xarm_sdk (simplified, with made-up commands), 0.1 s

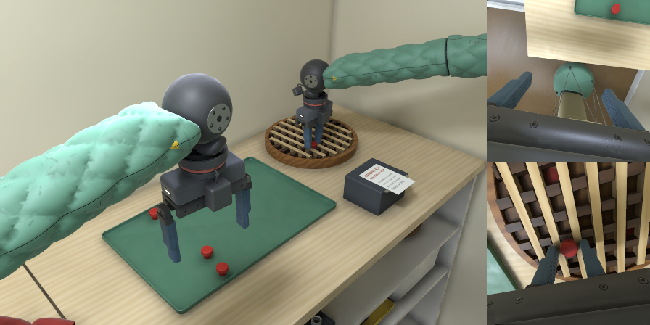R 915 -421 49, 0 0 -100, 12 -99 0, 36. L 507 181 297, 0 0 -100, 0 -100 0, 110. Camera 32 442 769, 69 -48 -54, -59 -81 -4
right.set_servo_cartesian([914.5, -421.2, 49.4, -179.9, 0.1, 7.1])
right.set_gripper_position(278)
left.set_servo_cartesian([506.6, 181.0, 297.2, -179.9, 0.1, 0.1])
left.set_gripper_position(850)

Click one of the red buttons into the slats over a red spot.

right.set_servo_cartesian([914.6, -421.1, 51.7, -180.0, 0.1, 7.2])
left.set_servo_cartesian([506.4, 181.2, 297.2, -179.9, 0.1, 0.1])
